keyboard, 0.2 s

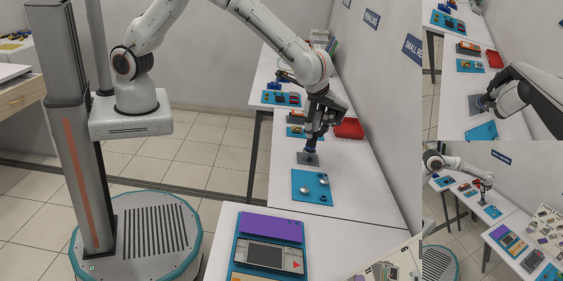R 365 507 900, -1 100 0, 77 0 64, 27, tips 21 42 176, 34 90 178, 8 90 177, -14 58 81, -31 59 73. Camera 621, 1 52 85, 100 -3 0

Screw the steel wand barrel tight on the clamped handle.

> a1 e18 x15 ring 0 2 -1 little 0 1 -1
